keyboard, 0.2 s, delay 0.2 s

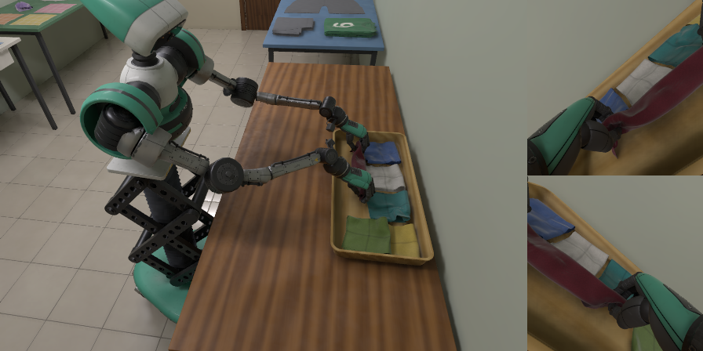R 300 861 866, 15 99 -1, 99 -15 -8, 0, tips 18 46 121, 23 61 125, 4 58 125, -12 53 122, -27 55 109. L 338 863 1111, 14 99 -3, -96 14 23, 0, tips 17 -47 121, 20 -62 126, 4 -57 125, -12 -52 122, -28 -54 109. Base. Camera 1680, -2 66 75, 100 3 0

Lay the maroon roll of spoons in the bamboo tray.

R> a5 f3 w1 j1 L> a5 f3 j1
